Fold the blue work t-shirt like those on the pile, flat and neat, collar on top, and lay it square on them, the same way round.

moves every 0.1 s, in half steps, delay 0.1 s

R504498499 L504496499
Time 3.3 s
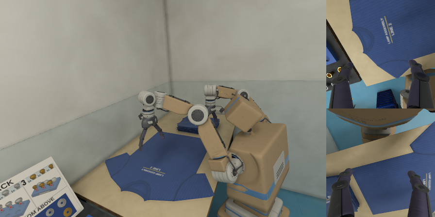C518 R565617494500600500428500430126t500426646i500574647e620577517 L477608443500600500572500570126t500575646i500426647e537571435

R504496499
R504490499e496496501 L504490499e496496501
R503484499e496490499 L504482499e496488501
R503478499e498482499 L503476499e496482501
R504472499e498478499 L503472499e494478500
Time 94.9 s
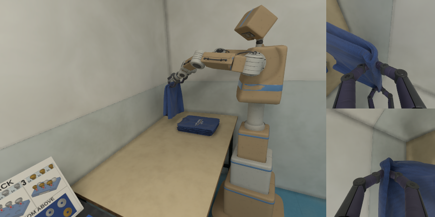C518 R529564659451545574544587476001t500503644i500520645e616514611 L507564617451545574456413523003t500495643i500476645e556513513

R507496498
hold
hold
hold
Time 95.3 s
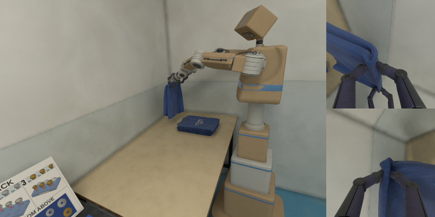C518 R529564659451545574544587476001t500503644i500520645e616513611 L507564617451545574456413523003t500495643i500476645e556513513

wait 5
R505500498 L504500495
R506506496 L504504495
R506510496 L504510495
R508512496501500498500 L504512495498500499500
R510514497499500497500 L506516494499500497500
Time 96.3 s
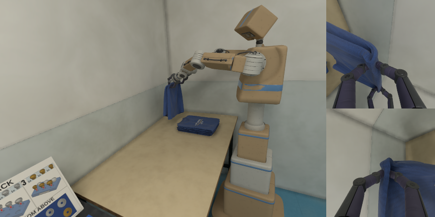C518 R530566659451546574544586476001t500503644i500520645e616514611 L507566617451545574456413523003t500495643i500476645e556514513

R512516496499500497500 L509518492499500497500
R513520494499500497500 L511520491499500497500
R516520491497500497500 L516520491497500497500
R524518487498500495500 L522518486498500495500
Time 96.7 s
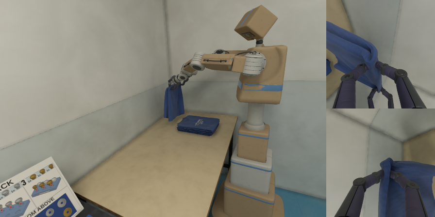C518 R531570658452547574546585476001t500503644i500521645e616516612 L508570617452547574454415525003t500495643i500476645e555516513

R531516483498500495500 L529516483498500495500
R534514482496500494500 L534514482496500494500
R536514483496500494500 L534512480496500494500
R536514481496500492500 L534514480496500492500
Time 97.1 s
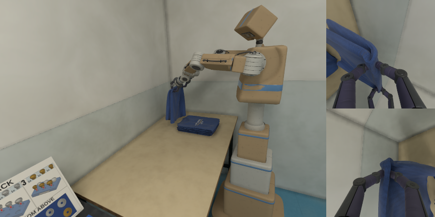C518 R536575656454551573549583474001t500503644i500521645e617515615 L513575614454551573451417527003t500495643i500476645e554516511

R534512482498502493500 L532512481498500493500
R534510482498502495500 L532512481498500495500
R534510480496500494500 L532510479496500494500
R534510482496500492500 L532510481496500494500
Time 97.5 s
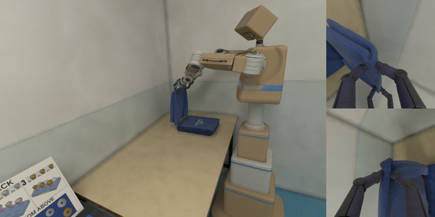C518 R543578652456554572553580472001t500503644i500521645e619514618 L520578610456554572447420528003t500495643i500476645e552514509

R536512483 L534512482498500495500e500496500
R533514484498502495500 L532514481498500495500
R532514481496500494500 L532514481496500494500
R532516481496500494500e497496497 L532516481496500494500
